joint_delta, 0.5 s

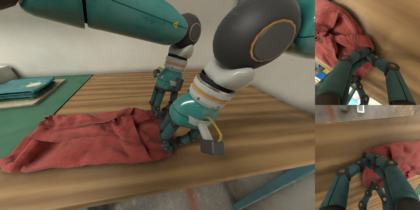R joints 72 47 -81 119 66 -63 -7, 354 -35 24, 6 30 -95, -10 95 29, 0, tips 0 -5 145, 12 5 147, -12 4 148. L joints 87 10 -80 53 -95 94 3, 464 -10 25, -17 24 -96, 50 -81 -29, 0, tips 0 6 145, 12 -4 148, -12 -5 147. Torso joints 483. Base. Head 0 36. Camera 196 0 255, 81 0 -58, 0 -100 0

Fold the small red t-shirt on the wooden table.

R565472491485554397506500t500511495i500490495m500487494 L502567519623475433478500t500473484i500524487m500523488 E500500
